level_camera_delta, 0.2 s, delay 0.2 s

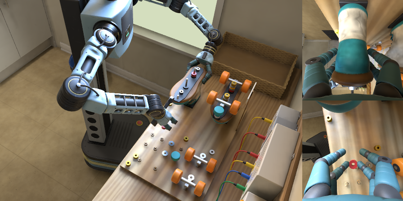R 92 1018 771, 29 90 33, 75 0 -66, 30, tips 19 -23 131, 19 23 131, -19 18 133, -19 -16 133. L 244 962 1004, -42 57 -70, 86 0 -51, 66, tips 19 41 131, 19 -41 131, -19 -42 131, -19 42 131. Base. Camera 1118, 2 75 66, 100 -2 0

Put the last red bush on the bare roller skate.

R514372519500500500501i500500500m500494499r500505499 L500500500500500500485t500471494i500543488m500543488r500456488 B500500500
